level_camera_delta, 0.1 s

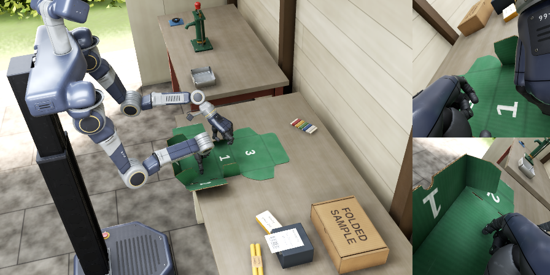R -132 1300 1452, 0 100 1, -19 -1 98, 65, tips 18 -8 122, 15 99 126, 6 44 74, -10 40 66, -21 39 60. L -21 1258 1527, 11 99 -9, -76 14 63, 29, tips 16 -17 107, 16 -77 107, 6 -44 74, -10 -40 66, -21 -39 60. Base. Camera 1314, -5 62 78, 100 8 0

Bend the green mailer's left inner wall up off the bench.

R498509497496500500485t500500500i501492502m500500500r500500500l501500500 L485460513499494498499t500501500i500500500m500500501r500499500l500500500 B500500500
